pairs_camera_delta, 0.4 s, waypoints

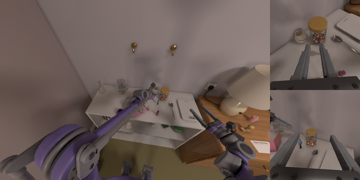R 397 121 571, -30 -64 71, 96 -18 24, 80. L 171 31 752, 58 0 81, 69 53 -50, 23. Camera 743, 0 -69 -72

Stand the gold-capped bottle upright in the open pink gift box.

R: position x=+0 y=+0 z=+0 | L: position x=+38 y=+42 z=+58 rotation rx=-0.3 ry=+2.3 rz=+2.3 grip=+13
